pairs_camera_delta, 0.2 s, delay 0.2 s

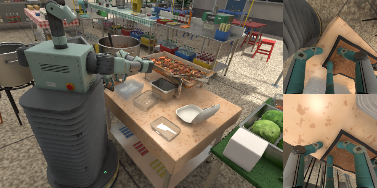R -173 -117 1452, -6 82 56, -70 37 -61, 44, tips 0 -30 146, 26 15 146, -26 15 146. L -281 -62 1356, -6 83 56, -27 -55 79, 44, tips 0 30 147, 26 -15 146, -26 -15 146. Camera 1449, 5 -83 -56

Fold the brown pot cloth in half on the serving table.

R: position x=+1 y=+2 z=+1 rotation rx=+0.1 ry=+0.0 rz=+0.0 grip=+1 thumb thumb_x=+0 thumb_y=+0 thumb_z=+0 index index_x=+0 index_y=+0 index_z=+1 middle middle_x=+0 middle_y=+0 middle_z=+1 | L: position x=-1 y=+2 z=+1 rotation rx=+0.1 ry=+0.1 rz=-0.1 grip=-1 thumb thumb_x=+0 thumb_y=+0 thumb_z=+0 index index_x=+0 index_y=+0 index_z=+1 middle middle_x=+0 middle_y=+0 middle_z=+1
